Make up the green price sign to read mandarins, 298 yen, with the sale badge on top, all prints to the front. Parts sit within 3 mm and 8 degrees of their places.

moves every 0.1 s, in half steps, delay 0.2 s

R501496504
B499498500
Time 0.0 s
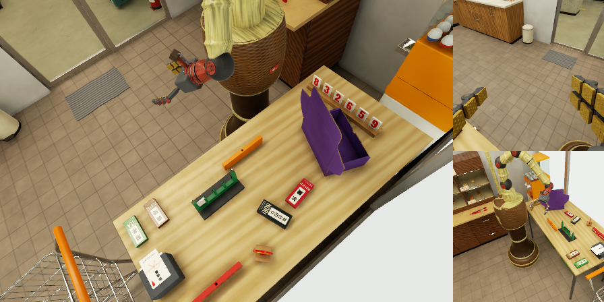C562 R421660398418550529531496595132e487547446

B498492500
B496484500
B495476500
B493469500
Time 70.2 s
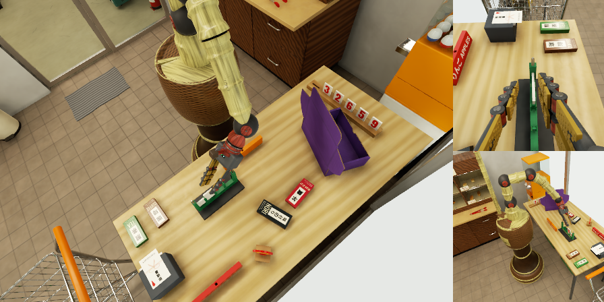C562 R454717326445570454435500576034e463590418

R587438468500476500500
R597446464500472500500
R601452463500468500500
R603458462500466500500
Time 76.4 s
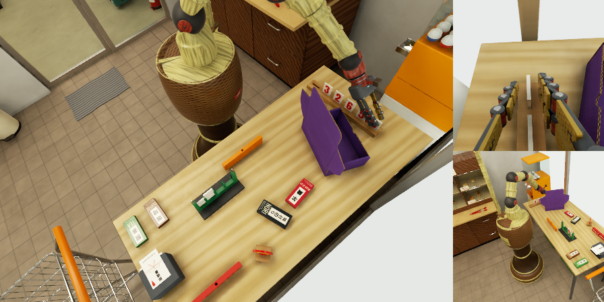C562 R624742399545568442421500439034e520620454

hold
hold
hold
hold
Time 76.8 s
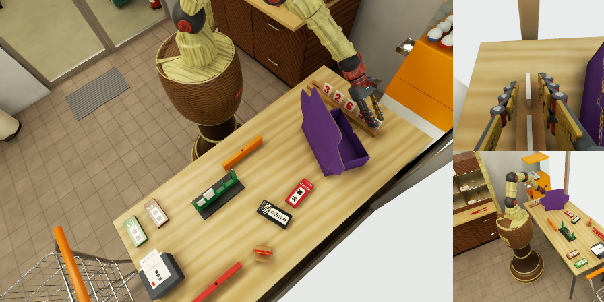C562 R624743399545568442421500439034e519622454

R496496501500500500466
hold
hold
R498496498
Re496516499
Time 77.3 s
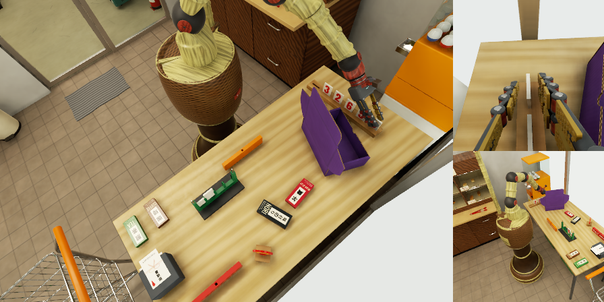C562 R624743399545568442421500439031e519622454

hold
hold
hold
hold
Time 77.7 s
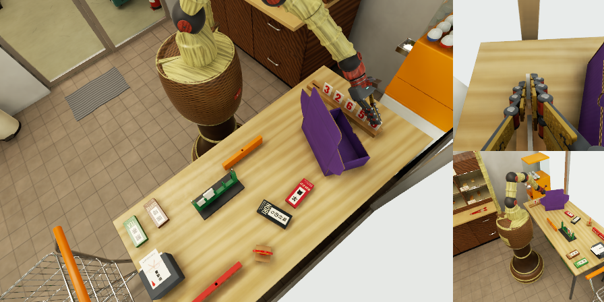C562 R624743399545568442421500439005e518622454

hold
R496492501
R496468501e496490499
R496440499
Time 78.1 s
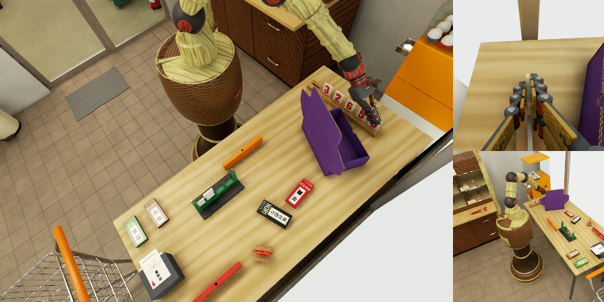C562 R624743399545568442421500439005e518622454

R495412497
R489402496502502500500
R484396493502504500500
R478396490500506500500
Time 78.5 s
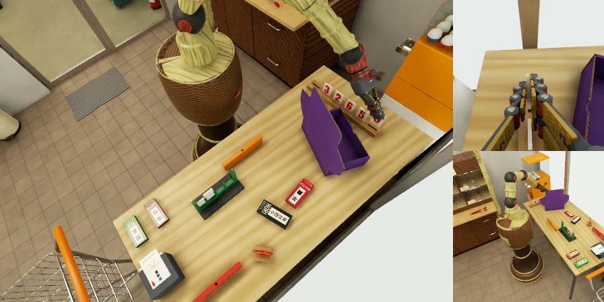C562 R624730399545568442421500439005e515615454

R469396486500510502500
R459396482500512502500
R448398478500514502500
R440402476500516500500
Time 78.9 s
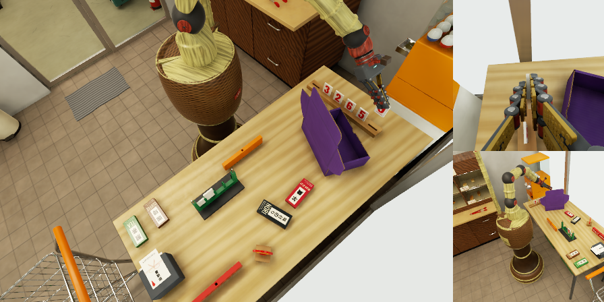C562 R619710397543568440418501442005e509600455

R431406471500520500500
R422412469500522502500
R415418466498524502500e455452501
R413418465498524500500e451460502
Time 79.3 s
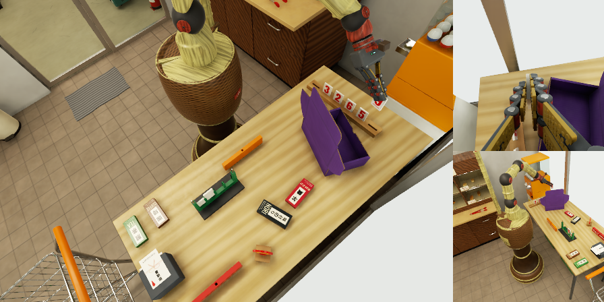C562 R607691392536568436412501452005e500585456

R411422463500526502500
R409422464500526502500
R408426462500528502500
R404432461500528500500
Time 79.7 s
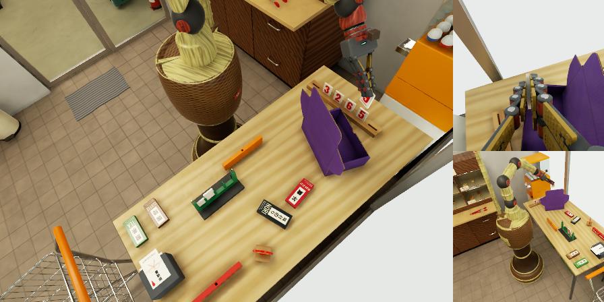C562 R590675386525568431406501466005e488575457

R402436459500528500500
R395442458500528502500
R393448459500530502500
R391456457498532502500
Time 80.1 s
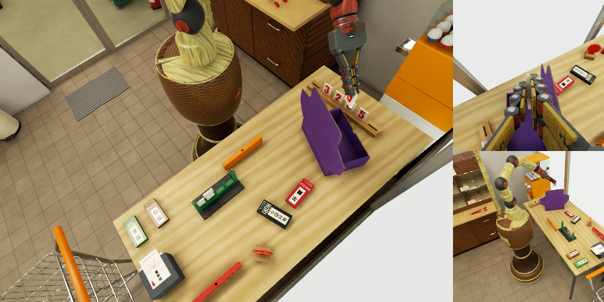C562 R571663378513568428401501483005e476566457

R389470456498532500500
R387480456500532500500e469496496
R384492455500532502500
R382504455500532502500
